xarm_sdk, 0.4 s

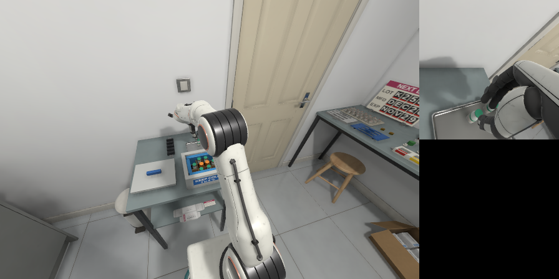R 767 17 99, 3 -2 -100, 70 -71 3, 24, tips 21 44 176, 34 90 178, 9 89 178, -14 57 94, -30 55 85. Base. Camera 24 135 710, 73 -20 -65, -26 -97 0
arm.set_servo_cartesian([767.1, 17.4, 99.5, 178.0, -0.2, 44.6])
arm.set_gripper_position(148)
arm.move_thumb(21.0, 44.2, 176.5)
arm.move_index(33.6, 89.6, 178.4)
arm.move_middle(8.6, 88.8, 177.8)
arm.move_ring(-14.3, 56.8, 94.1)
arm.move_little(-30.0, 55.3, 84.7)
base.move(0.0, 0.0, 0.0)

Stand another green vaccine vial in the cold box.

arm.set_servo_cartesian([767.4, 17.1, 78.5, 178.1, -0.2, 44.5])
arm.move_thumb(21.1, 45.1, 176.5)
arm.move_index(33.6, 87.6, 177.9)
arm.move_middle(8.6, 87.9, 177.8)
arm.move_ring(-14.4, 56.9, 94.0)
arm.move_little(-29.6, 55.3, 84.9)
base.move(0.0, 0.1, 0.0)
